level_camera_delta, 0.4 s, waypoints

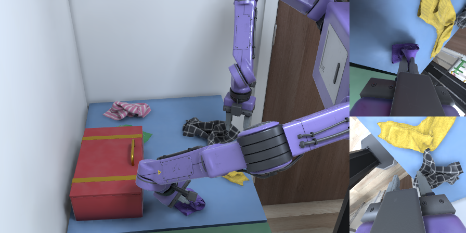R 200 771 1040, 0 100 1, -92 0 39, 48. L 20 841 789, 43 81 39, 61 -58 55, 8. Base. Camera 890, -1 57 82, 100 2 0

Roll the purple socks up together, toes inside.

R500500500500500500500 L494506495498500502498 B500500500
